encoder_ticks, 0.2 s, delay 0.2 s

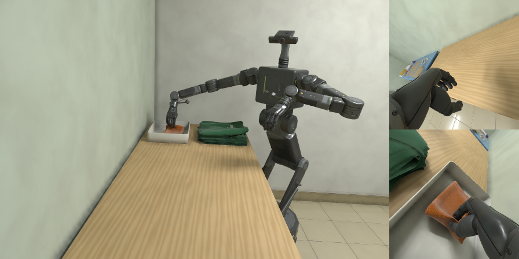R joints 47 63 -55 44 113 -66 -85, 441 -578 62, -4 -11 -99, 65 75 -11, 4, tips 16 41 123, 16 61 126, 4 59 125, -13 53 122, -27 54 109. L joints 53 70 -56 139 41 -78 65, 398 246 253, 14 0 -99, -99 1 -14, 40, tips 14 -19 124, 21 -74 125, 4 -75 125, -13 -75 122, -28 -77 110. Torso joints 378. Base. Camera 1654 1150 678, -61 -74 -29, -78 62 5
2582,2769,1418,2545,3334,1303,1078,4,16,41,123,16,61,126,4,59,125,-13,53,122,-27,54,109,2653,2842,1414,3625,2513,1157,2791,40,14,-19,124,21,-74,125,4,-75,125,-13,-75,122,-28,-77,110,378,0,0,2048

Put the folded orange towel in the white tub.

2578,2759,1417,2518,3329,1300,1060,0,20,74,105,19,37,116,5,48,120,-12,53,122,-27,53,109,2653,2842,1414,3625,2513,1157,2791,40,15,-20,124,21,-74,125,4,-75,125,-13,-75,122,-28,-77,110,378,0,0,2048
